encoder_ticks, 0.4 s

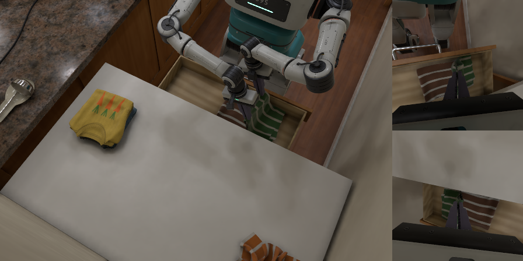R joints 75 7 -90 89 -98 71 80, 391 112 842, -8 31 -95, 1 -95 -31, 4. L joints 95 13 -115 125 -92 84 -68, 260 111 842, -1 31 -95, -1 95 31, 4. Torso joints 360. Base. Camera 1093 274 2121, -38 -22 -90, -49 87 0
2896,2133,1029,3062,932,2856,2953,4,3133,2191,740,3475,1003,3006,1277,4,360,0,0,2048

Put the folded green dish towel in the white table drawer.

2868,2182,1002,3088,903,2834,2937,6,3079,2131,724,3405,967,2981,1283,6,360,0,0,2048
